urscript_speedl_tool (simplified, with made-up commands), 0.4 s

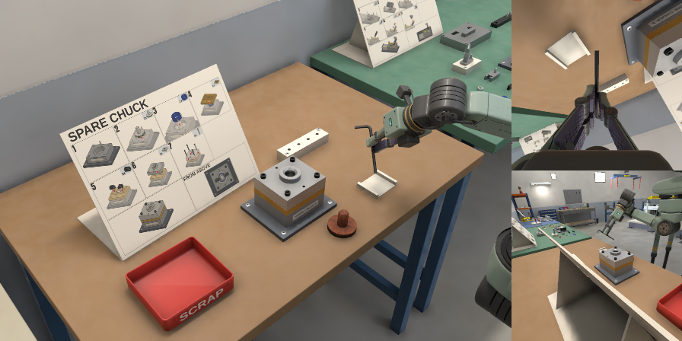R 275 732 1013, -37 77 52, -93 -28 -26, 5. Base. Camera 880, 0 63 78, 100 1 0

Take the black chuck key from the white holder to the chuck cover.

speedl(in_tool([-0.040, 0.085, 0.004, 0.02, -0.24, -1.32]), a=5)
rq_move(255)
set_base([0.000, 0.000, 0.000])
